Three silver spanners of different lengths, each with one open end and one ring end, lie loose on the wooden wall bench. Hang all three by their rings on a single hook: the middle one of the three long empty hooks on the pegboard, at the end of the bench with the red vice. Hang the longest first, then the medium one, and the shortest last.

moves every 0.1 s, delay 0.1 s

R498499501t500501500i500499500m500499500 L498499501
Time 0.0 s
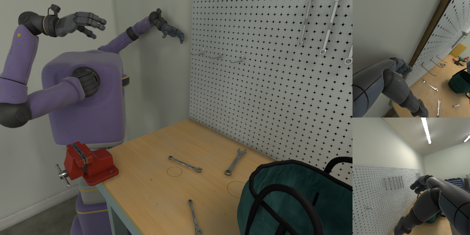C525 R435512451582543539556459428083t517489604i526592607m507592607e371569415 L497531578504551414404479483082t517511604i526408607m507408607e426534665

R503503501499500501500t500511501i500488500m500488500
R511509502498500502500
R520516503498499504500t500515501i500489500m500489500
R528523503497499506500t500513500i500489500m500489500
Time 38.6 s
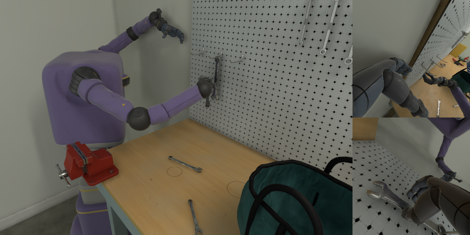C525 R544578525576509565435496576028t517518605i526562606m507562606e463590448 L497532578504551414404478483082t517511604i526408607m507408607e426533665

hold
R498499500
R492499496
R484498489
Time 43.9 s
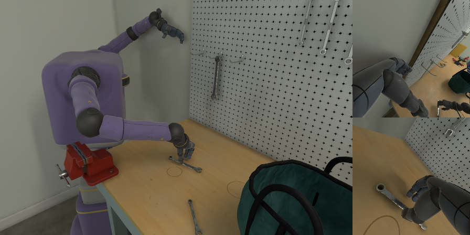C525 R508642457499600500559500581028t517518606i526562606m507562606e429578416 L497532578504551414404478483082t517511604i526408607m507408607e426533665

R499504499
R499505500
R499505500499501500500
R499504501e503499501
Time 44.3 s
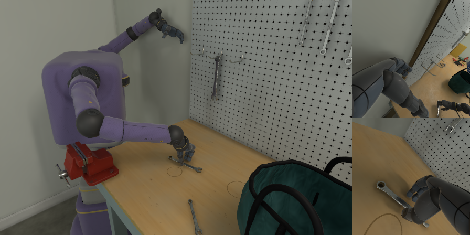C525 R508644457499600501561500580028t517518606i526562606m507562606e429579417 L497532578504551414404478483082t517511604i526408607m507408607e426533665

R499504501
R499503500500500499500
R498504500
R498498500
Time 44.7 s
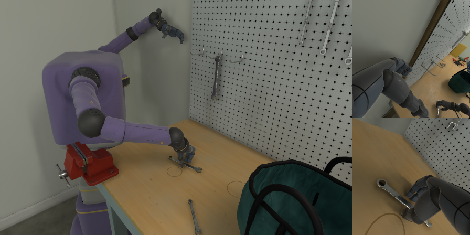C525 R509647457500600500561500579027t517518606i526562606m507562606e430578417 L497532578504551414404478483082t517511604i526408607m507408607e426534665

hold
hold
hold
hold
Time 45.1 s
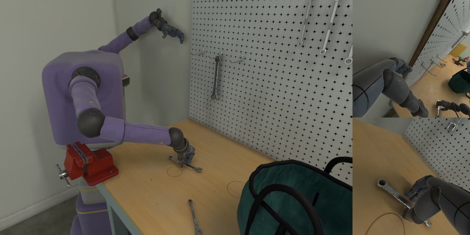C525 R508646457500600500561500579028t517518606i526562606m507562606e430578417 L497532578504551414404478483082t517511604i526408607m507408607e426534665

L498499501
Rt500506500i500495500m500495500
R498498500
Ri500495500m500495500
R498499500t500504500i500495500m500495500
Rt500503500i500495500m500495500
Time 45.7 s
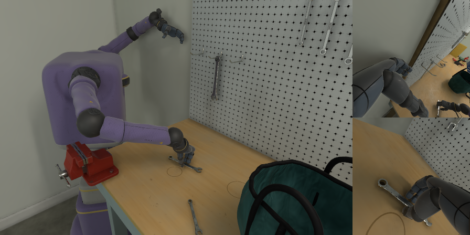C525 R508646456500600500561500579018t517524606i526557606m507557606e430578416 L497532578504551414404478483082t517511604i526408607m507408607e426534665

R499500500t500504500i500495500m500495500
Rt500504500i500495500m500495500
Rt500504500i500495500m500495500
R498501500t500499500i500495500m500500499
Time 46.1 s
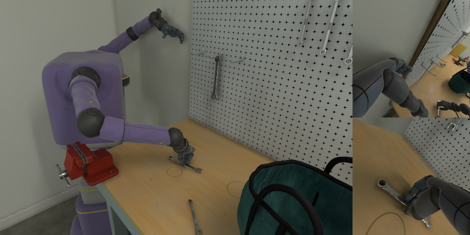C525 R508646456500600500561500579009t517527606i526552607m507552607e430578417 L497532578504551414404478483082t517511604i526408607m507408607e426534665

Rt501507498i500496498m500498499
hold
Rt501509498i500496498m500498499
Rt500507498
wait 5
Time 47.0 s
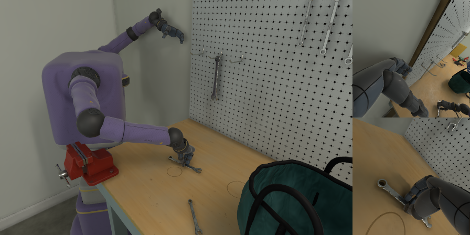C525 R508647456500600500561500579005t517529605i526550606m507550606e430578417 L497532578504551414404478483082t517511604i526408607m507408607e426534665

hold
hold
R498499501
R498498501
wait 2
Rt501503499i500497499m500499500
Rt501504499i500496499
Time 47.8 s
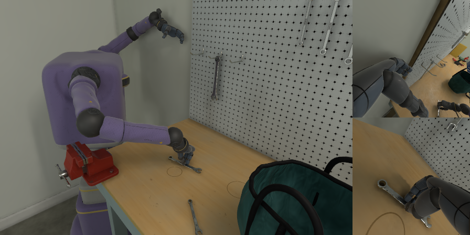C525 R508646456500600500561500579000t517533604i526548605m507548605e430578416 L497532578504551414404478483082t517511604i526408607m507408607e426534665

Rt501505499m500499500
Ri500496499m500499500
Rt501506498i500496498
R499501501t501507497i500495497m500499499
R499503501t501508497i500494497m500498499
Rt501509497
Rt501510496i500493497
Rt501511496m500497499
Rt502512495i500492496
hold
Rt502514494i500491495
hold
Rt502516493i500490495m500496498
hold
Rt502518492i500489494m500495498
hold
Rt503519491i500487493
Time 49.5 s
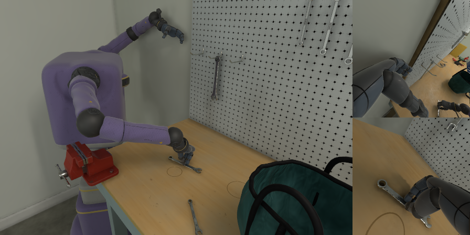C525 R508646456500600500561500579000t517534604i526546605m507547605e430578417 L497532578504551414404478483082t517511604i526408607m507408607e426534665

hold
R498502500t503521490i500486492m500494497
R498500500
R498497500
R499494501
R499490501
R499484501
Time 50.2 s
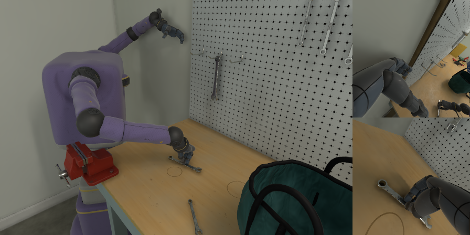C525 R508645456499600500561500579000t517534604i526547605m507547605e430578416 L497532578504551414404478483082t517511604i526408607m507408607e426534665

R499477502501501500500
R499469505503504500500
R499464507506507500500
R498465511508510500500
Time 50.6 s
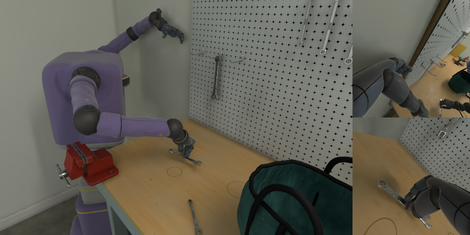C525 R508635458500600503564498577000t517534604i526547605m507547605e428575415 L497532578504551414404478483082t517511604i526408607m507408607e426534665

R498468513510513501500
R499470515512514501500
R500470515512515500500
R499470515512515500500
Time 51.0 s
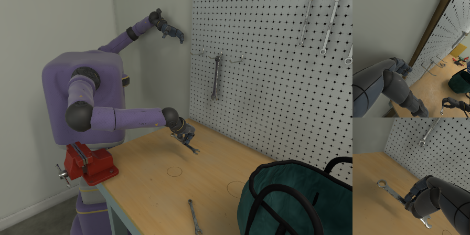C525 R508622463500598519578488562000t517534604i526547605m507547605e424571414 L497532578504551414404478483082t517511604i526408607m507408607e426534665

R498471515512514500500
R499471515512515501500
R499471515511515501500
R499470515511515500500
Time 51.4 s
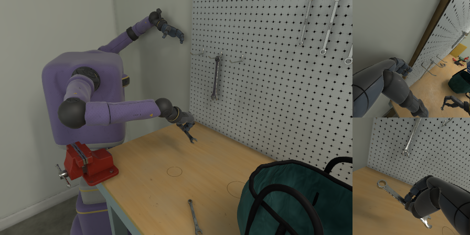C525 R508609470505594535589480540000t517534604i526547605m507547605e420567412 L497532578504551414404478483082t517511604i526408607m507408607e426534665

R498470515512514500500
R498471515512515501500
R498471515512515501500
R499470516513515500500
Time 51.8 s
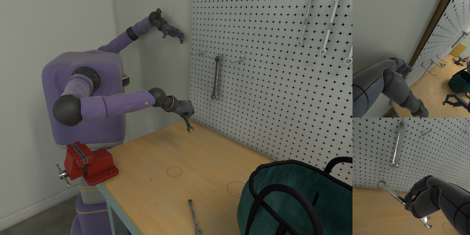C525 R508597476513587548596476517000t517534604i526547605m507547605e417565412 L497532578504551414404478483082t517511604i526408607m507408607e426534665

R499470516513515500500
R498470516512515501500
R498471516512515501500
R498471516512515501500
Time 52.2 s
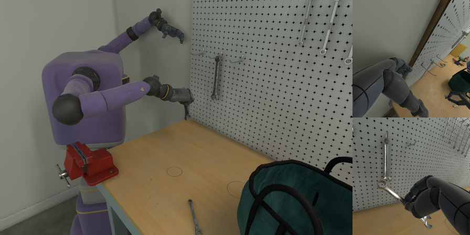C525 R508585483524578558597476492000t517534604i526547605m507547605e416564412 L497532578504551414404478483082t517511604i526408607m507408607e426534665

R498471516512515500500
R499471516512515500500
R500472516513515501500
R504474517513515501500
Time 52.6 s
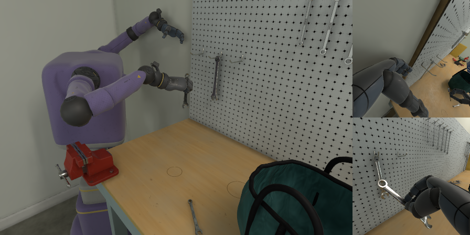C525 R509573490537567564592481467000t517534604i526547605m507547605e421566413 L497532578504551414404478483082t517511604i526408607m507408607e426534665

R508477517512514501500e536509515
R513479518512514501500e539508518
R516480518512515500500
R516482518511514500500
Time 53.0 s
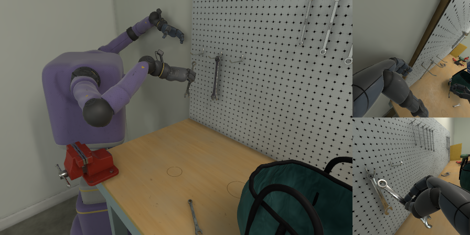C525 R514563497550556566583490445000t517534604i526547605m507547605e435570418 L497532578504551414404478483082t517511604i526408607m507408607e426534665

R515483516510513500500
R511486513508510501500
R507490510506507500500
R503494505503504500500
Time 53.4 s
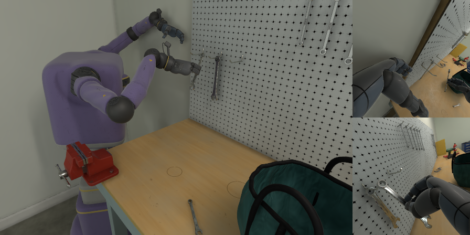C525 R521557503561548563572500431000t517534604i526547605m507547605e451572429 L497532579504551414404478483082t517511604i526408607m507408607e426534665

hold
hold
hold
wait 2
R498500500
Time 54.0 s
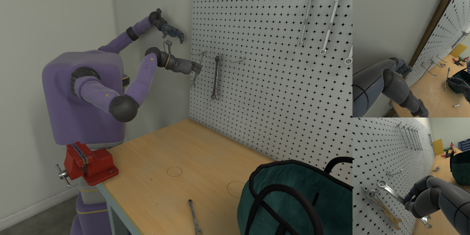C525 R522556504562547563571501429000t517534604i526547605m507547605e453572431 L497532579504551414404478483082t517511604i526408607m507408607e426534665

hold
hold
hold
R506501503499499498500
R513503506498498497500
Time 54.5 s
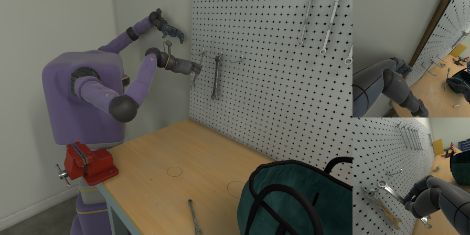C525 R521557504562547563571501429000t517534604i526547605m507547605e453572431 L497532578504551414404478483082t517511604i526408607m507408607e426534665

R513505508498498497500
R509504506499498498500
R506504505500498498500
R505504505501498498500
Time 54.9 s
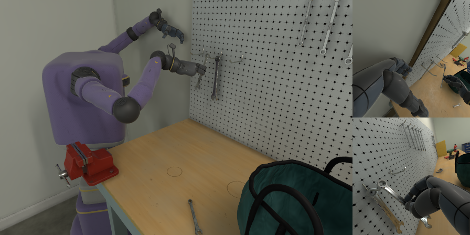C525 R527559506562546563573496431000t517534604i526547605m507547605e455575433 L497532579504551414404478483082t517511604i526408607m507408607e426534665

R505505505502498498500
R505505505503498497500
R506504505504498496500
R506505505504498496500
